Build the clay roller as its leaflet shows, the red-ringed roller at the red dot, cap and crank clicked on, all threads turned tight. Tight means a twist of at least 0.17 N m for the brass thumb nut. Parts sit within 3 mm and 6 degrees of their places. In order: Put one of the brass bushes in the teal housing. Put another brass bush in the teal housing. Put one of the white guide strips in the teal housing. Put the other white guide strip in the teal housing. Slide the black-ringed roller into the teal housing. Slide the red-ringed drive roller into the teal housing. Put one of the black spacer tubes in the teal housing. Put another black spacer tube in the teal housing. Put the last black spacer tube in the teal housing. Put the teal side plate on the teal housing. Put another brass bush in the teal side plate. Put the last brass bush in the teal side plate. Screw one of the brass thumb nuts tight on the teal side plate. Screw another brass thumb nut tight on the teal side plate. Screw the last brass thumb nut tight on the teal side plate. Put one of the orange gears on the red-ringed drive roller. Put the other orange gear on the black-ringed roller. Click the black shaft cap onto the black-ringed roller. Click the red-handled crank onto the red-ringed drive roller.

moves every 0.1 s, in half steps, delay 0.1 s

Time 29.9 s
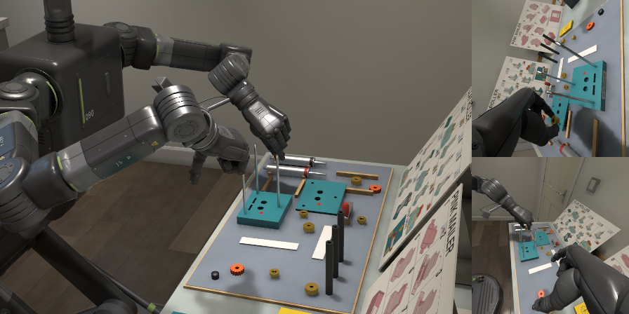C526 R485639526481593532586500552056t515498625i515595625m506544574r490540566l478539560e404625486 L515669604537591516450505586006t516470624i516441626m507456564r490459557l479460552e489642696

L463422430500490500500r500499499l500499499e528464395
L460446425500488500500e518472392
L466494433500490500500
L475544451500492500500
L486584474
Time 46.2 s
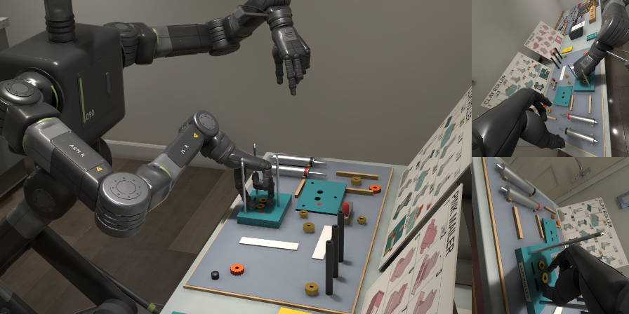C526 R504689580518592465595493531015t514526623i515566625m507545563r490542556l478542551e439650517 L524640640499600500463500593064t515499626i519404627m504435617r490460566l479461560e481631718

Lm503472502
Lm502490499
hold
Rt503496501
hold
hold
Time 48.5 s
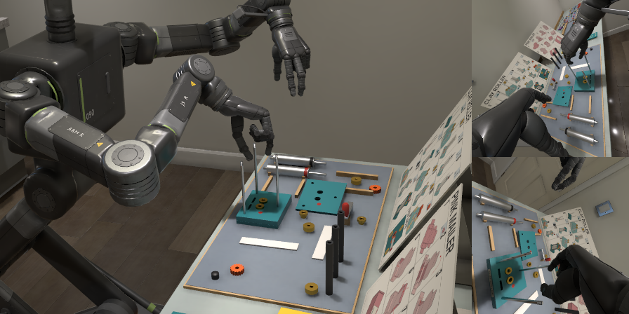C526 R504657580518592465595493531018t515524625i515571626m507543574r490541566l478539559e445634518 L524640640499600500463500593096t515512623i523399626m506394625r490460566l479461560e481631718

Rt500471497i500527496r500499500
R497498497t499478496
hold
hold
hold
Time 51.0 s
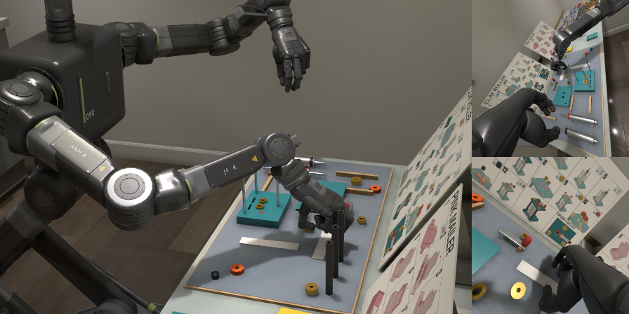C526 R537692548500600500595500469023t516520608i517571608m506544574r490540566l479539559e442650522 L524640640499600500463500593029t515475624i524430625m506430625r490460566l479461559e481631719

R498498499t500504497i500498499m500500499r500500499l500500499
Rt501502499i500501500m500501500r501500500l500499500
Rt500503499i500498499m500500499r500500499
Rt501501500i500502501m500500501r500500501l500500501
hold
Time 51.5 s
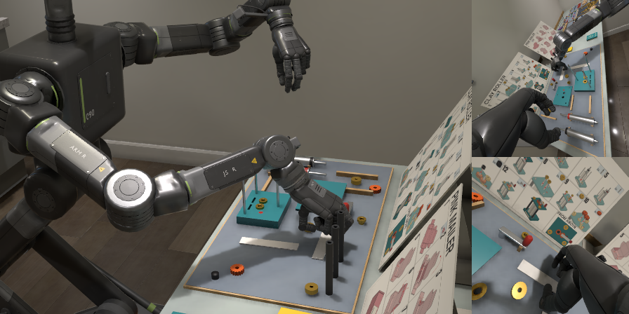C526 R537693548500600500595500469020t516522606i517570607m506544574r490540565l479539559e442651522 L524640640499600500463500593031t515477624i524430626m506430625r490460566l479461560e481631719

hold
R496506499500502500500
R496514499
R494522498
R494524498500502500500e499504502
R496522499
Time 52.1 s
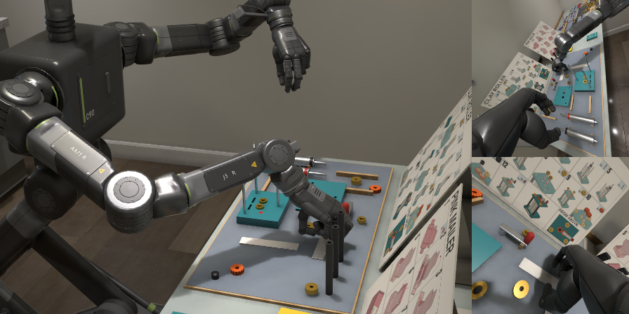C526 R537696548500600500595500468020t517522606i517571608m506544574r490540566l478539560e442652522 L524640640499600500463500593031t515477624i524430626m506430625r490460566l479461560e481631719

R499516497
R498508499
hold
hold
hold
hold
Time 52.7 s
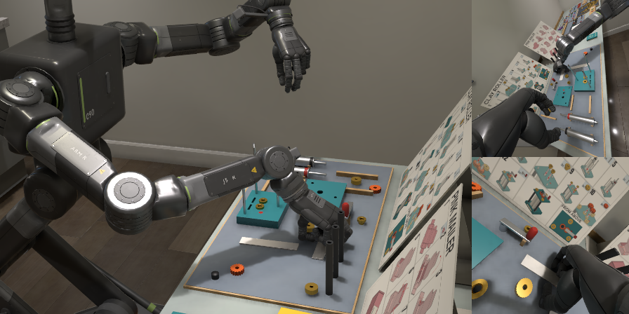C526 R537699548500600500594500467020t517522606i517571608m506544574r490540566l478539560e441652522 L524640640499600500463500593031t515477624i524430626m506430625r490460566l479461560e481631719

hold
R499500497
hold
R498502499t500502500i500497500
Rt500505500i500495500
hold
Ri500495500
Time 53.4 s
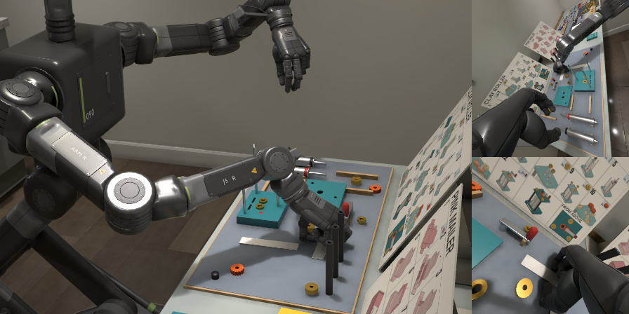C526 R537700548500600500594500467016t517525606i517568607m506544574r490540566l478539560e441653522 L524640640499600500463500593031t515477624i524430626m506430625r490460566l479461560e481631719

Rt500502500i500495500
Rt500502500
Rt500502500i500495500
Rt500499500i500499500
Rt500501499i500498499m500500499r500500499l500500499
Rt500503498i500497498m500500497r500500497l501500497
Rt501504499i501496499
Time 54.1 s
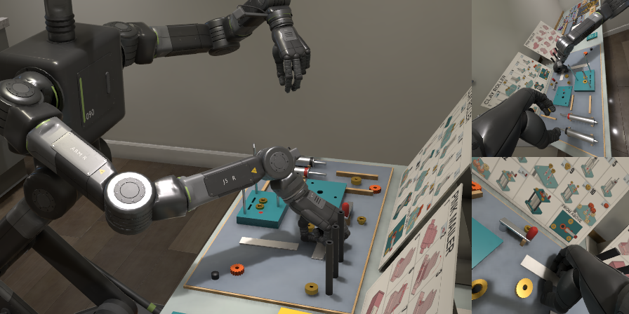C526 R537700548500600500594500467011t517527606i518563607m506543574r490540566l478539560e441653522 L524640640499600500463500593031t515477624i524430626m506430625r490460566l479461560e481631719

Rm500500497r500500497
Rm500500497r500500497l501500497
Rt500503498i500495498m500500497r500500497
Rm500500497r500500497
Rm500500497r500500497l500500498
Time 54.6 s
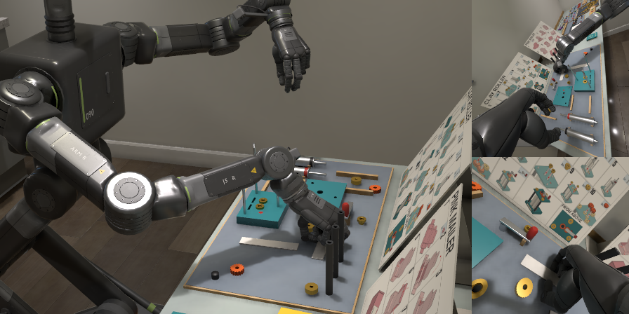C526 R537700548500600500594500467010t517529607i518564608m506544569r490540561l479539555e441653522 L524640640499600500463500593031t515477624i524430626m506430625r490460566l479461560e481631718

R498496499 L496496494498498499500t500495500i500506500m500505500
R496486499m500500497r500501497l500500498 L494496485493496495500
R499464497 L494498468486494493500m500505500
R499430497 L492500451478490490500m500501500
R498402499i501494498m500501498r499501499l500501499 L487502434472486488500t500494499i500504499m500503499r500500498l500500499
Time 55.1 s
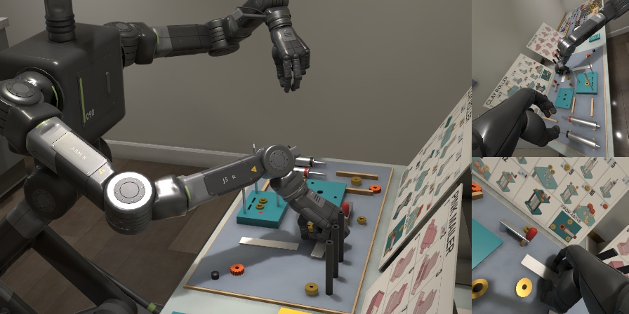C526 R537698548500600500594500467010t518529606i518564608m506544565r491541558l479539553e441652522 L524640637501600496461505592022t515472624i524436626m506435625r490460566l479461560e480631719

R496390501501498498500 L486502425469484485500t499500500i500501500m500501500r500500499l499500500
R495400507505492498500 L486504423468484483500t500500501i500499500r500500501
R493422514511482498500i501494497r500501499l500501499 L486504423466484482500m500499500r500500501
R490448522518474496500 L486504423467484480500m500499500l501500500
R491466526523468495500e486496478 L485504421467484480500l501500500
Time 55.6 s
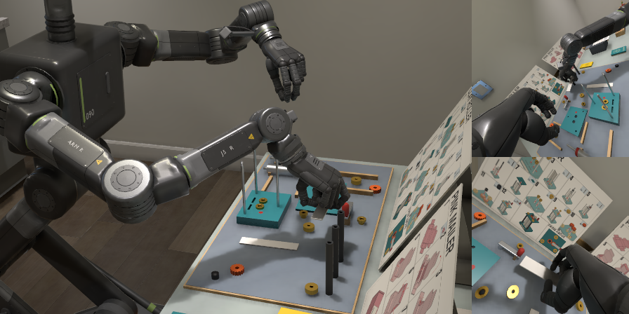C526 R536676550501600503596500471010t518529606i518564608m506545563r490541557l478541552e443644519 L522641620515595473453531582020t515471625i524436626m506436625r490460566l478461560e479638718

R490478528527466497500 L485504421469484479500t500500499
R490480530527464497500 L485504421469484479500
R489480532528466497500 L486504423470484477500
R489480532528466499500 L486504425472484478500
R491480531527466501500 L488504437477486481500e491568435
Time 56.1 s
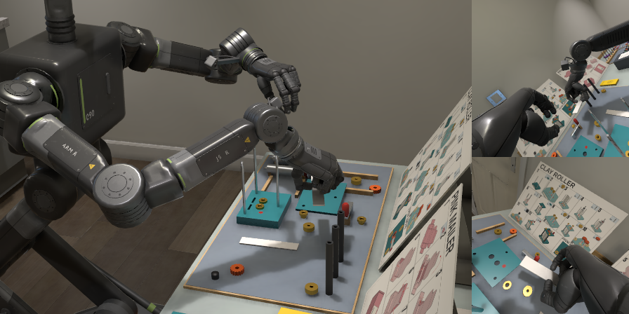C526 R534670557500597523600500499010t518529606i518564608m506545563r490542556l478541551e440645515 L521642601535581454451558565020t515471624i524436626m506436625r490460566l479461560e480652708

R493480533527464503500 L489500452482490485500e490552450
R493482533526464505500 L495500473489494490500
R492482535526464505500
R493480533525464507500 L499498497
R493480533525466509500
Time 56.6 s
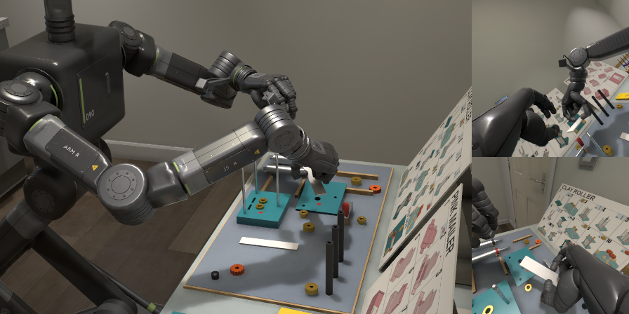C526 R532666566488590542596500527010t518529606i518564608m506545563r490542556l478541551e443645519 L519642590547571447453571553020t515471624i524436626m506436625r490460566l479461560e478663698

R493480533524466510500
R495482534524466510500
R495482534523466512500
R495484534521466514500
R494484530517470512500
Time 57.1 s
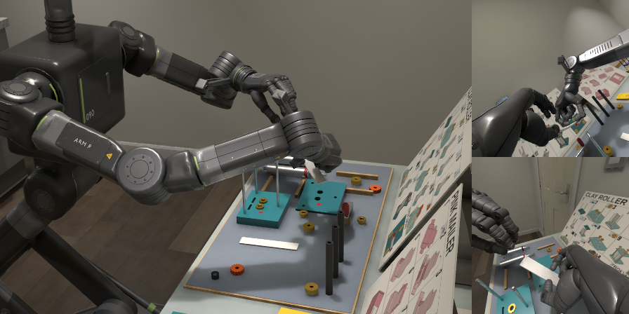C526 R530661574467578553585500553010t518529606i518564608m506545563r490542556l478541551e451641530 L519642590547571447453571553020t515471624i524436626m506436625r490460566l479461560e479663697

R494488523512478508500 L497498501
R494492513506488506500
R494496504
hold
R496498499500500500500
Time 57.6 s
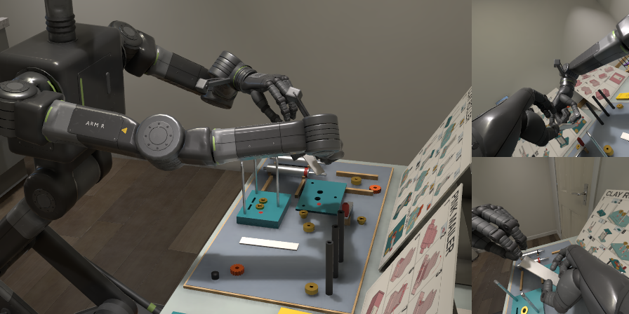C526 R529659579453571553575500566010t518529606i518564608m506545563r490542556l478541551e458630542 L520642590547570447453571553020t515471624i524436626m506436625r490460566l479461560e478663698

hold
hold
Rt498502499r500501500l500501500
hold
R496498499
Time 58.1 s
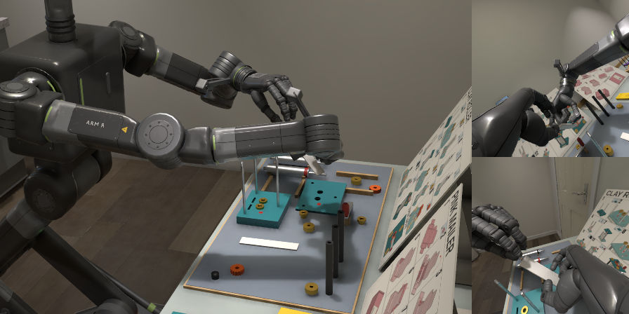C526 R529659579453571553575500566010t518529607i518564608m506545563r490542556l478541551e458630542 L520642590547571447453571553020t515471624i524436626m506436625r490460566l479461560e478663698

hold
hold
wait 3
R496496501
hold
R494498500
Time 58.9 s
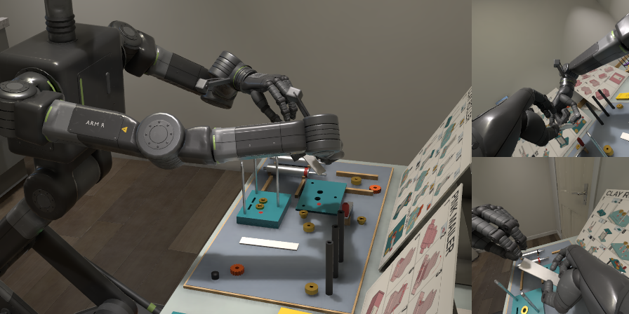C526 R529659579453571553575501566010t516529607i518563608m506545563r490543556l478542551e458630542 L520642590547571447453571553020t515471624i524436626m506436625r490460566l479461560e478663698

Rt501503498
hold
hold
L496502499497500497500
L496506501494498492500
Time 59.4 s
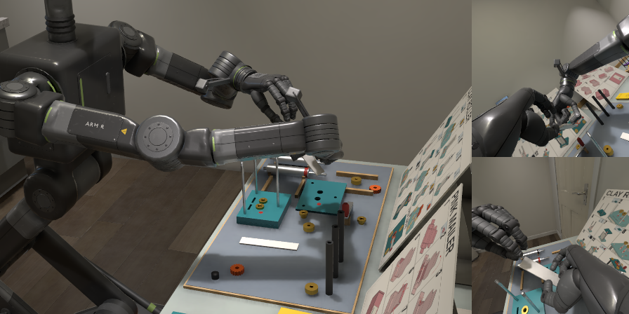C526 R529659579453571553575500566010t517529607i518563608m506545563r490543556l478542551e458631542 L520642590547570447453571553020t515471624i524436626m506436625r490460566l479461560e478663698

L494512500491498489500
L492512499490498486500
L492514499488500485500
L492514499490500486500
L497514497491500489500
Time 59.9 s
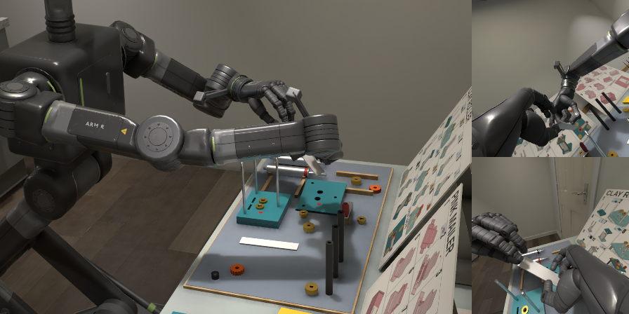C526 R529659579453571553575500566010t517529607i518563608m506545563r490543556l478542551e458631542 L519645590553563443459578548020t515471624i524436626m506436625r490460566l479461560e473670698

L501514492493498491500
L506514487
L507514486t500498500i500503500m500502500
L506508489t500496500i500505500m500505500
L503504492i500506500
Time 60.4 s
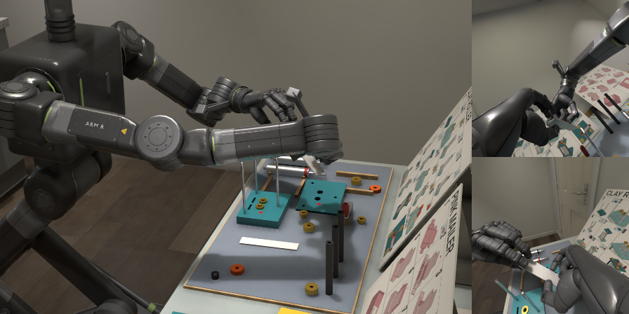C526 R529659579453571553575500566010t517529607i518563608m506545563r490543556l478542551e458631542 L520649588557556441464583543018t515470624i524437626m506436625r490460566l479461560e468676697

Lt500496500i500506500m500505500
Lt500497500i500506500m500505500
Lt500497500i500506499m500505500
Lt500497500i500506499m500505500
Lt500496500i500504500m500505500
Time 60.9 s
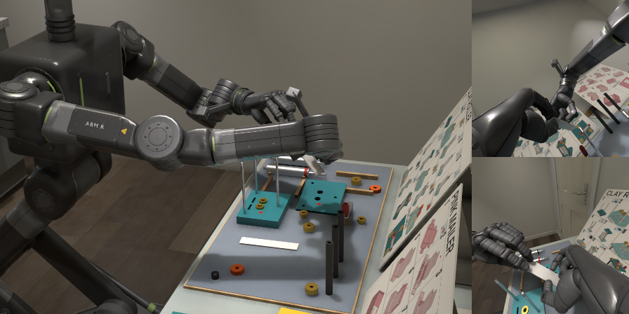C526 R529659579453571553575500566010t517529607i518563608m506545563r490543556l478542551e458631542 L521649587557556440464583543004t515465624i524446625m506445625r490460566l479461560e468676696

Li500501500m500504500
Lt500494498i499502498m500502498r500500499
Lt501487495i498506497m500505496r500500497l500500498
Lt502481492i497509496m499507495
Rt500502499i501497499 Lt502483493m499508496r500500497l501500497
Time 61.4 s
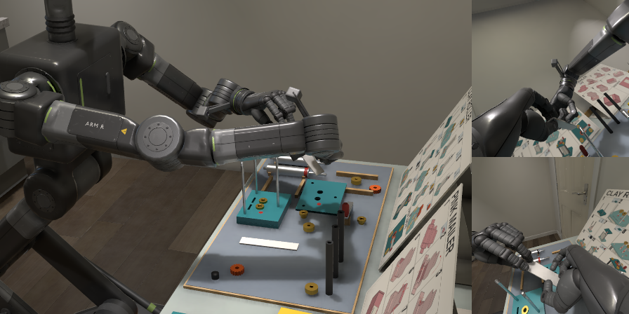C526 R529659579453571553575500566010t517529607i518563608m506545563r490543556l478542551e458631542 L521649587557556441464583543000t515462624i524448625m507447625r490460565l479461559e468676696

R498496499t499500500i500499500 Li498510496r500500497
Rt500499500i500501500 Lm500509496r500500497l501499497
Rt500498500i500502500 Lm500508496r500500497
R496496501t500497500i500503500 Lr500500497l500500498e511484510
Rt499493501i499508500m500499505r500500503l501498502 Lt502483494l500500498e526462524
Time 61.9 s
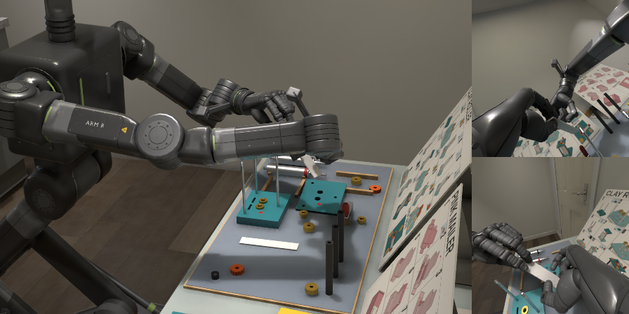C526 R529659579453571553575501566012t517527607i518565608m506545563r490543556l478542551e458630542 L521649587557556440464583543000t515462623i524449625m507448625r490460560l479460555e468676696

Rt499495500m500500506r500499504l500499503 Lr500499497l500500498e538444532
Rt500497499m500500506r500498507l500499504 Le540438531
Rt500500499m500500506l500499503 Le541434529
Rm500499505r500500503l501497504 Lr499499499l500499499e538432524
Rr500500502l501498503 Le537430521
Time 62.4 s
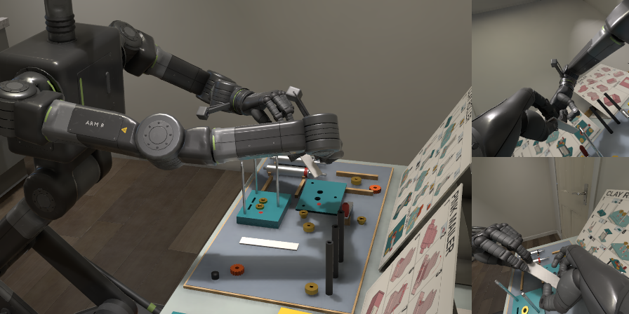C526 R529659579453571553575501566021t517522607i517572608m506544571r490541563l478540555e458630542 L521649587557556441464583543000t515462624i524449625m507448625r490459557l479460552e475665702

Rm500500502r500500502l501500503 Le535430516
Rl500500502 Lr500499499l500499499e533430514
Rr500499501l500500501 Le531428509
Rr500499501l500500501 Le528428505
Le526428498
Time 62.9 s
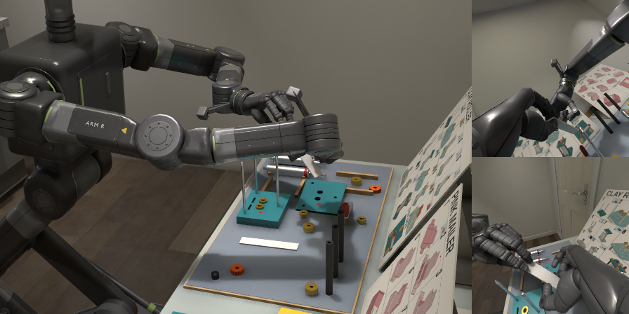C526 R529659579453571553575501566020t517522607i517572608m506544574r490540565l479538559e458631542 L521649588557556440464583543000t515462624i524449625m507448625r490458556l478458551e483649706

Le524428498
Le523426495
Le520424490
Le519424488
Le517424482
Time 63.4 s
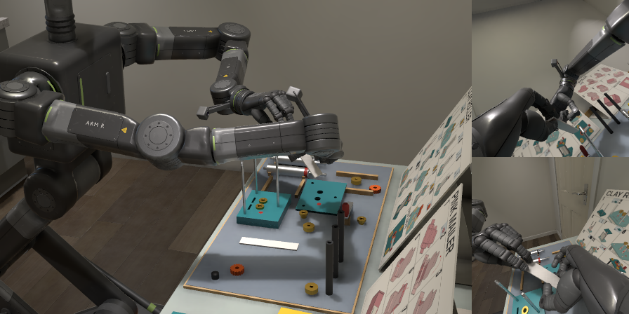C526 R529659579453571553575501566021t517522607i517572608m506544574r490540566l479539560e458630542 L521649588557556440464583543000t515462624i524449625m507448625r490458556l478458551e488632705

Le514424477
R499496496 L492490497502498501500e511434481
R503492491499500497500 L486484497505494504500e508452477
R503486480496502494500 L472470496510486508500e509454475
R502476469492502493500 L459454496514478509500e510444459
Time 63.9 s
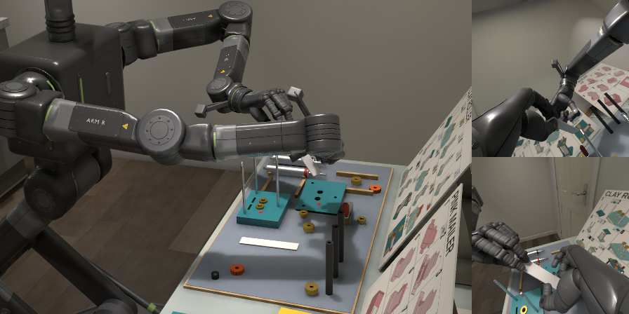C526 R530658578454571553575500566021t517522607i517572608m506544574r490540566l479539560e459628543 L520648587558558443462581544000t515462624i524449625m507448625r490458556l478458551e492616701

R491476459490504492500 L454450497516476510500
R478476459489502490500 L460456494514480509500
R467484461487504489500 L467466497512482508500
R464484464489504490500 L470468496510484508500t503483493r500499500
R454478456485504488500 L465460498511480510500
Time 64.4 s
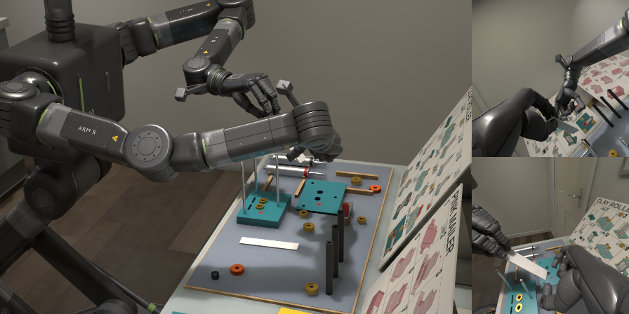C526 R527654569461579547577500564021t517522607i517572608m506544574r490540566l479539560e455632533 L511639587561568459448573544000t515462624i524449625m507448625r490458556l478458551e493605692

R434474441479506482500e435530406 L456448498514474513500e495434435
R417468427474506478500 L446444496518470517500e488416420
R409468422472506478500 L441450494519468519500e481414415
R412466423471506479500 L443464495518468521500e478432416
R414466426471508479500 L446480498516468520500e476446416
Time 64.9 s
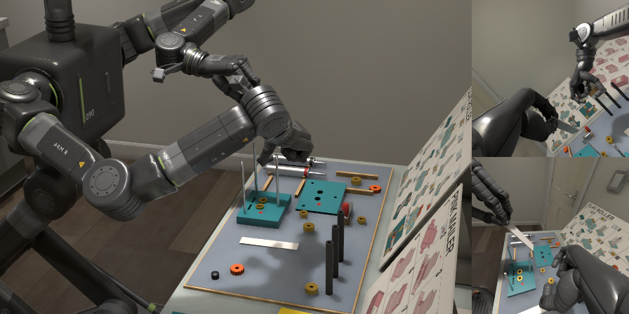C526 R512649553476591533580499560021t517522607i517572608m506544574r490540566l479539560e439639511 L500628587558579480431561539000t516462623i524448625m507448625r490457556l478458551e492590677

R415468426470508481500 L449500501514470520500e474454421
R415468426470506481500 L451516500513472517500e472456427
R415468426470506481500 L462540500510478514500e471460437
R419472429470506481500 L477570500506486508500e475472445
R431476442476506485500 L490596503502494505500e490504450
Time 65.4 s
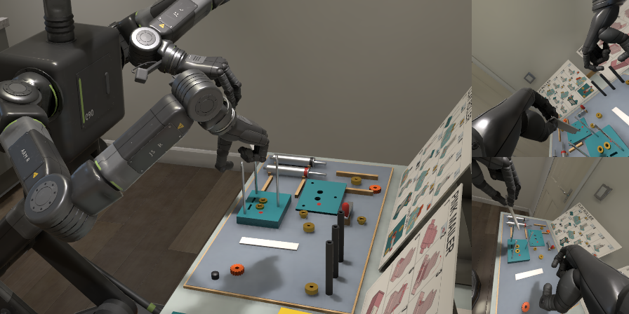C526 R493642534494599511584499555021t517522607i517572608m506544574r490540566l479539560e419637495 L489632587549587500416547528000t516462623i524448625m507448625r490457556l478458551e486578659

R452482460482504492500 L496608505e506536451
R473488480489502496500 L501608504e518556455
L501602504e517562457
L499578502e512550466
R499498502 L497550501e506534477
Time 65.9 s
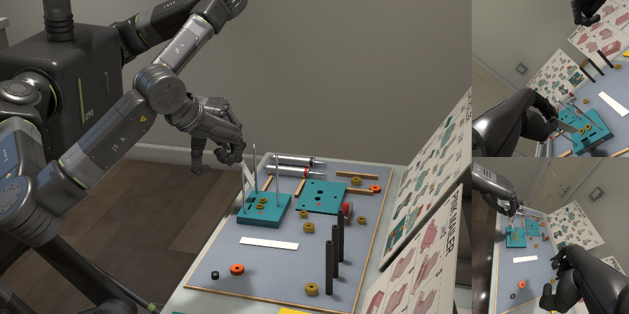C526 R485639526500600500585500552021t517522607i517572608m506544574r490540566l479539560e407634489 L489657587547588502415545527000t516462623i524448625m507448625r490457556l478458551e487585648

L497522501e502516488
hold
L499500504
hold
hold
hold
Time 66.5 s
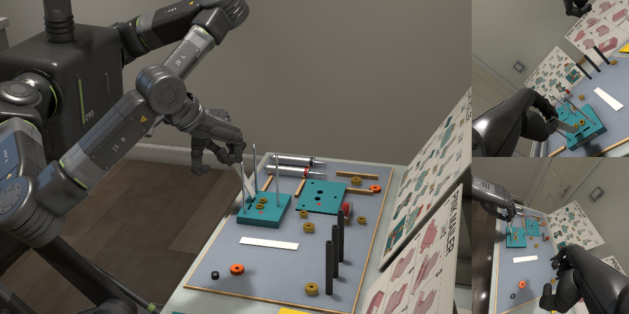C526 R485639526500600500585500553021t517522607i517572608m506544574r490540566l479539560e407634489 L489662587547588502415545527000t516462623i524448625m507448625r490457556l478458551e488590645

hold
hold
hold
R501498504 L501498504
L500498506
hold
R499496504
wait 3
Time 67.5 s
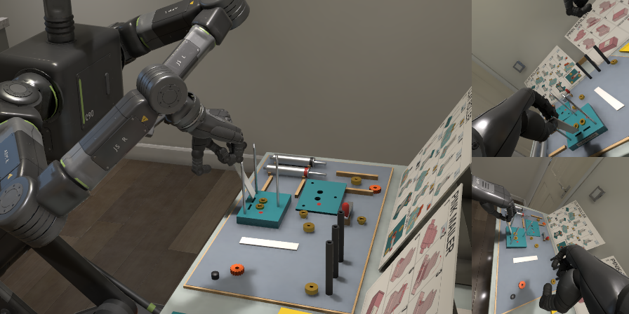C526 R486639526500600500585500553021t517522607i517572608m506544574r490540566l479539560e407634489 L489662588547588502415545527000t516462623i524448625m507448625r490457556l478458551e488590645

L499502504500498500500
L497506503501496498500
L497508503
L497508503501496498500
L499506504
L499506504
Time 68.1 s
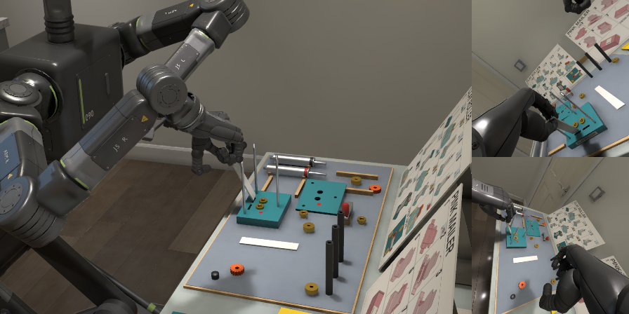C526 R486639526500600500585500553021t517522607i517572608m506544574r490540566l479539560e407634489 L489663588548588503415546525000t516462623i524448625m507448625r490457556l478458551e488591644

L499504502
hold
L500502500
hold
L501502503
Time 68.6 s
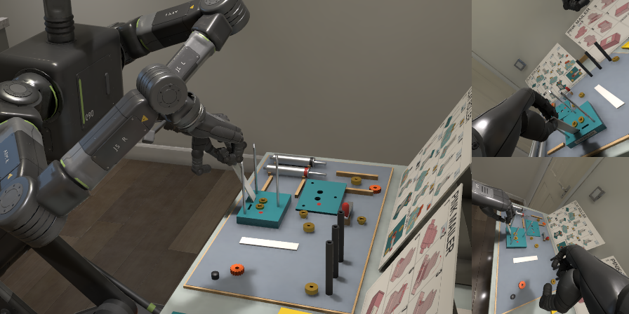C526 R486639526500600500585500553021t517522607i517572608m506544574r490540566l479539560e407634489 L489665588548588504415546525000t516462623i524448625m507448625r490457556l478458551e488593643

L499498502
hold
hold
L499498504
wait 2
L499498504
L497498503
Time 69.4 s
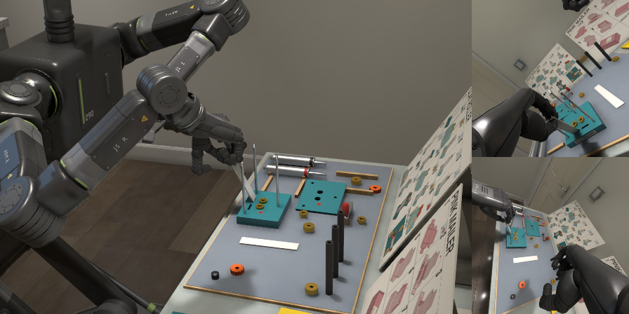C526 R486639526500600500585500553021t517522607i517572608m506544574r490540566l479539560e407634489 L489665588548588504415546525000t516462623i524448625m507448625r490457556l478458551e488593643

L492498504
L489500502
L491500501t504484494
L494502498
L497502497
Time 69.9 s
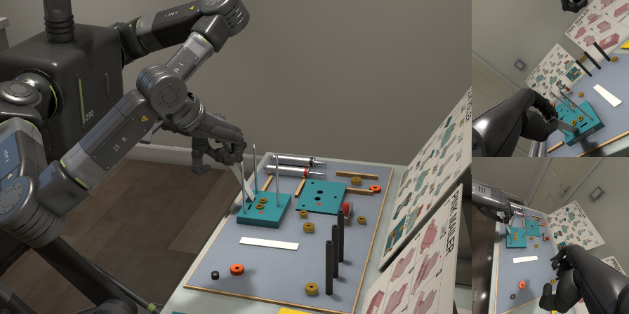C526 R486639526500600500585500553021t517522607i517572608m506544574r490540566l479539560e407634489 L487665588548588504415546525000t516462623i524448625m507448625r490457556l478458551e488593642

L499502497
hold
L499498502
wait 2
L509494505499502508500
L521490507499504516500
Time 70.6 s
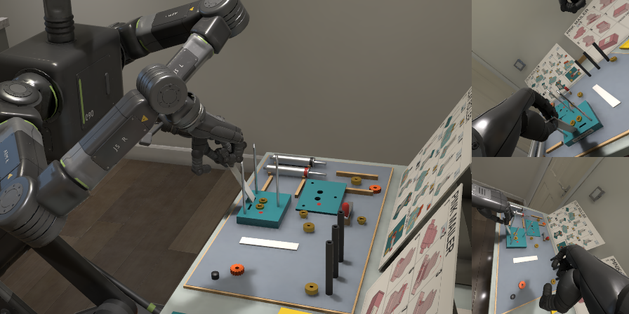C526 R486639526500600500585500553021t517522607i517572608m506544574r490540566l479539560e407634489 L487665587548588504415546525000t516462624i524448625m507448625r490457556l478458551e488594641

L533488509497504527500
L537490509496504530500
L540490506497502533500
L539494505500502532500e512494570
L538496500502502530500
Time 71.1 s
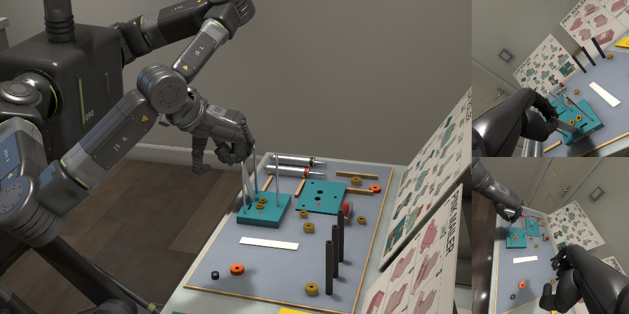C526 R486639526500600500585500553021t517522607i517572608m506544574r490540566l479539560e407634489 L495664588528596501407526526000t516462624i524448625m507448625r490457556l478458551e492592657

L536498500503502528500
L525502500501500522500
L514506503500500513500
L505506504
hold
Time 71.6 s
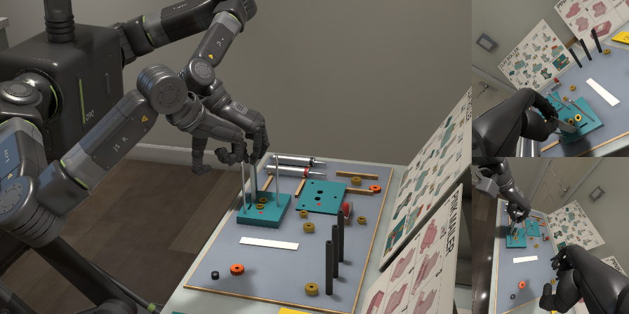C526 R486639526500600500585500553021t517522607i517572608m506544574r490540566l479539560e407634489 L500665588510599502404509527000t516462624i524448625m507448625r490457556l478458551e493593666

hold
Lt502484494
hold
L499498502t502487496i498507497m499505498
L502498501t502490497i498506498m499504498
Lt502492497i498505498
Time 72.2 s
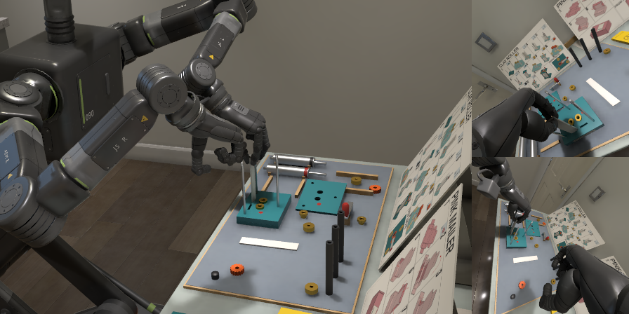C526 R486639526500600500585500553021t517522607i517572608m506544574r490540566l479539560e407634489 L500665588510599502404509527000t516462624i524448625m507448625r490457556l478458551e493593667

L504500499t501493498i499504498m499503498
Lt501495498i499504498
Lt501495499m500502499
Lt501497500i499502500m500501500
L499496502t500499500i499500500m501500500
Lt500501500i500499500m500499500
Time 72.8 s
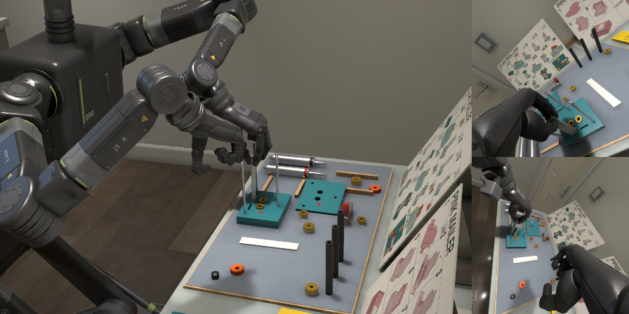C526 R486639526500600500585500553021t517522607i517572608m506544574r490540566l479539560e407634489 L501665588510599502404509527001t516463624i524448625m506447625r490457556l478458551e493594666

Lt500502500i500499500m500499500
Lt500502500i500498500m500498500
Lt500503500i500497500m500497500
Lt500508500i500489500m500490500r500501502l500501503
Lt500506500r500502506
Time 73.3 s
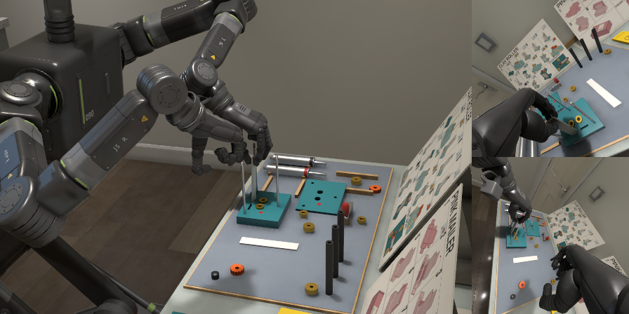C526 R486639526500600500585500553021t517522607i517572608m506544574r490540566l479539560e407634489 L501665588510599502404509527006t515466624i524445625m507444625r490457556l478458551e493594666

L499494504m500493500r500501505l501502506
L499490504r500501503
L499476504i500499500r500500502l500500503
L497462501r500500502l500500502
L497448501r500500503l500500502
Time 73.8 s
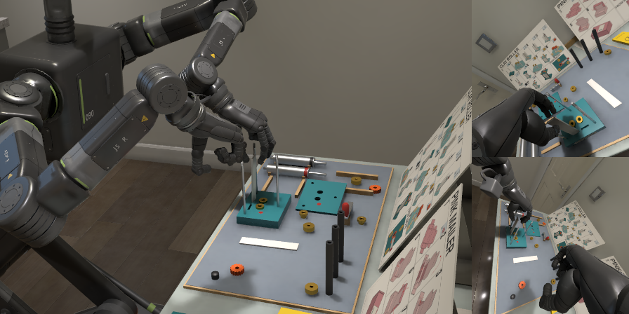C526 R486639526500600500585500553021t517522607i517572608m506544574r490540566l479539560e407634489 L501664588510599502404509527021t515471624i524435625m507435625r490459562l479460557e493593667

L499442502l501501502e490470511
L499452504r500500502e490470511
L499470504
Lr500501501
hold
